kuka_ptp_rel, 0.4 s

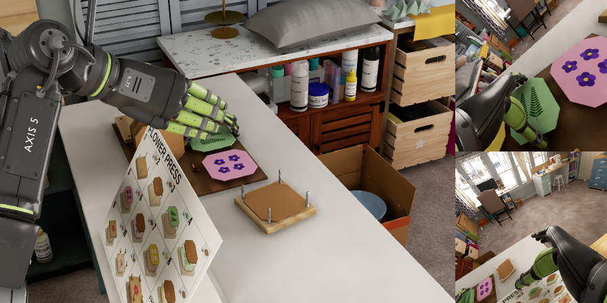R joints 80 72 -29 129 84 -90 108, 412 -239 479, 38 68 -63, 82 -56 -11, 96, tips 15 -12 123, 21 106 124, 4 106 125, -13 107 122, -28 104 102. L joints 22 51 -29 92 32 -58 36, 527 385 16, 2 2 -100, -98 -19 -2, 96, tips 15 27 114, 21 -121 115, 4 -121 116, -13 -122 113, -28 -116 93. Torso joints 449. Base. Camera 357 -999 870, 13 83 -54, 98 -17 -4

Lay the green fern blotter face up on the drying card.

L: PTP_REL {A1 0.14, A2 -0.20, A3 -0.08, A4 -0.35, A5 -0.06, A6 0.13, A7 -0.14}
